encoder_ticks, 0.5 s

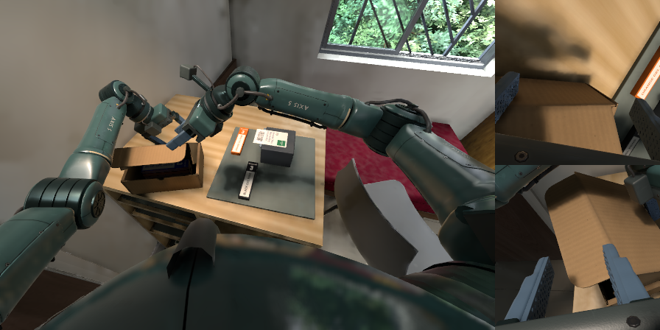R joints 71 26 -72 98 -94 50 -7, 481 80 229, 14 78 -61, 96 -26 -10, 50. L joints 59 5 -16 42 -136 89 7, 644 122 94, 11 -48 -87, -5 -88 48, 110. Torso joints 397. Base. Head -12 50. Camera 105 -16 540, 63 -13 -77, -21 -98 0
2854,2344,1228,3166,977,2621,1965,50,2714,2106,1871,2527,501,3055,2128,110,397,0,0,2048,1912,2618

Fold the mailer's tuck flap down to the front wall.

2929,2250,1148,3163,750,2643,2012,50,2714,2106,1871,2527,501,3056,2129,110,397,0,0,2048,1912,2618
